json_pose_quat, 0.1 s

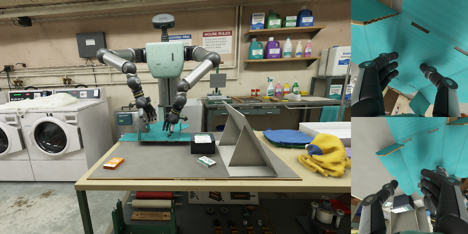R 574 -70 961, 1 30 -95, -96 27 7, 50, tips 0 -35 145, 23 33 146, 0 33 146, -23 33 146. L 499 31 860, -20 -38 -90, 93 22 -30, 48, tips 0 32 144, 23 -33 146, 0 -33 146, -23 -33 147. Base. Camera 1567 146 1222, -97 -6 -24, -5 100 -4
{"right": {"position": [0.574, -0.070, 0.961], "rotation": [0.098, -0.591, 0.792, 0.119], "gripper": 0.050, "thumb": [0.000, -0.035, 0.145], "index": [0.023, 0.033, 0.146], "middle": [0.000, 0.033, 0.146], "ring": [-0.023, 0.033, 0.146]}, "left": {"position": [0.499, 0.031, 0.860], "rotation": [0.033, 0.585, 0.781, -0.216], "gripper": 0.048, "thumb": [0.000, 0.032, 0.144], "index": [0.023, -0.033, 0.146], "middle": [0.000, -0.033, 0.146], "ring": [-0.023, -0.033, 0.147]}, "base": [0.000, 0.000, 0.000]}

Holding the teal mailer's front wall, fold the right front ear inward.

{"right": {"position": [0.608, -0.043, 0.933], "rotation": [0.093, -0.647, 0.751, 0.096], "index": [0.023, 0.032, 0.147], "middle": [0.000, 0.033, 0.147], "ring": [-0.023, 0.033, 0.147]}, "left": {"position": [0.500, 0.034, 0.850], "rotation": [0.027, 0.583, 0.782, -0.218], "gripper": 0.072, "thumb": [0.000, 0.057, 0.145], "ring": [-0.023, -0.032, 0.147]}}
